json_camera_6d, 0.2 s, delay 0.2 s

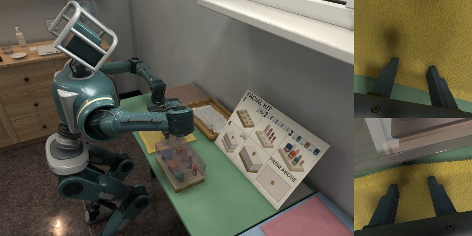R -21 114 1218, -1 81 58, -89 26 -37, 42. L -97 12 1357, 0 80 59, -89 27 -37, 42. Base. Camera 823, 1 -81 -59
{"right": {"position": [-0.021, 0.114, 1.218], "rotation": [0.456, 0.523, -0.720, -0.890, 0.260, -0.374], "gripper": 0.042}, "left": {"position": [-0.097, 0.012, 1.357], "rotation": [0.453, 0.531, -0.716, -0.892, 0.266, -0.367], "gripper": 0.042}, "base": [0.000, 0.000, 0.000]}

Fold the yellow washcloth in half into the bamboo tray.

{"right": {"position": [-0.021, 0.117, 1.219], "rotation": [0.455, 0.530, -0.715, -0.890, 0.257, -0.376], "gripper": 0.035}, "left": {"position": [-0.097, 0.015, 1.359], "rotation": [0.453, 0.532, -0.715, -0.892, 0.265, -0.368], "gripper": 0.035}, "base": [0.000, 0.000, 0.000]}
